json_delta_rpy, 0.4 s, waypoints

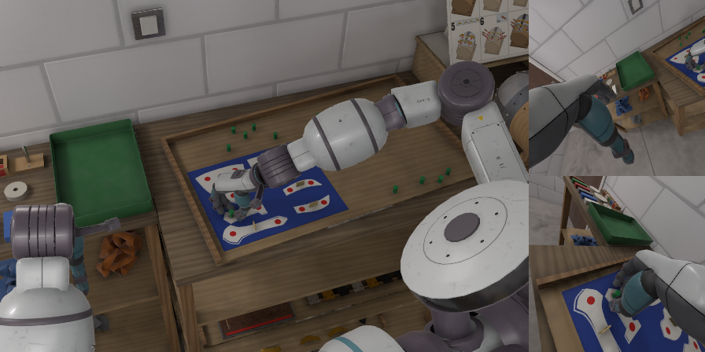R 744 156 36, 3 1 -100, 85 53 3, 23, tips 21 37 154, 30 89 154, 9 71 154. L 561 563 310, 0 0 -100, -100 0 0, 119, tips 21 14 152, 30 -130 154, 6 -130 154. Base. Camera -179 544 1221, 61 -32 -72, -45 -89 1

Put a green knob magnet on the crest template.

{"right": {"position": {"x": 0.0, "y": 0.0, "z": 3.0}, "rotation": {"roll": -0.1, "pitch": -0.3, "yaw": 0.2}, "grip": 0.20, "thumb": {"thumb_x": 0.0, "thumb_y": -0.2, "thumb_z": 0.0}, "index": {"index_x": -0.1, "index_y": 4.5, "index_z": 0.0}, "middle": {"middle_x": 0.0, "middle_y": -0.5, "middle_z": 0.0}}, "left": {"position": {"x": 0.0, "y": 0.1, "z": 0.0}}, "base": {"forward": 0.2, "left": -0.5, "turn_left": 0.0}}
